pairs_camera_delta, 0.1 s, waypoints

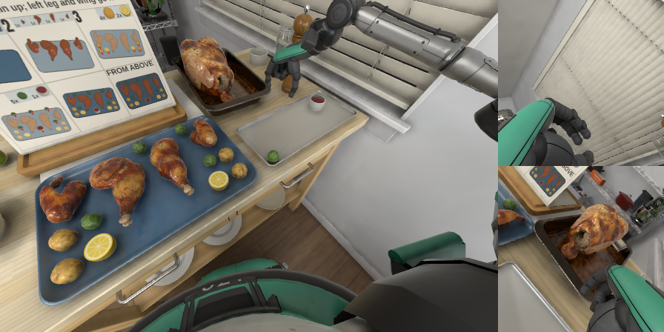R 94 -237 530, -2 57 82, -78 -52 34, 44, tips 15 7 124, 15 87 125, 7 44 74, -10 40 66, -22 39 59. L -255 -275 223, 44 -31 85, -26 86 45, 14, tips 15 -32 124, 24 -62 125, 6 -61 125, -10 -40 66, -21 -39 60. Base. Head -14 49. Camera 412, 2 -57 -82

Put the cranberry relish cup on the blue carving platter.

R: position x=+50 y=-18 z=+14 rotation rx=-0.3 ry=-1.2 rz=-1.9 thumb thumb_x=+0 thumb_y=+0 thumb_z=+0 index index_x=+0 index_y=+0 index_z=+0 middle middle_x=+0 middle_y=+0 middle_z=-1 ring ring_x=+0 ring_y=+0 ring_z=+0 little little_x=+0 little_y=+0 little_z=-2 | L: position x=+1 y=+1 z=+1 grip=+1 thumb thumb_x=+0 thumb_y=+1 thumb_z=+0 index index_x=+0 index_y=+0 index_z=+0 middle middle_x=+0 middle_y=+0 middle_z=+0 ring ring_x=+0 ring_y=+0 ring_z=+0 little little_x=+0 little_y=+0 little_z=+0 | base forward=+0 left=+0 turn_left=+0.0 | head pan=+0.2 tilt=+0.0
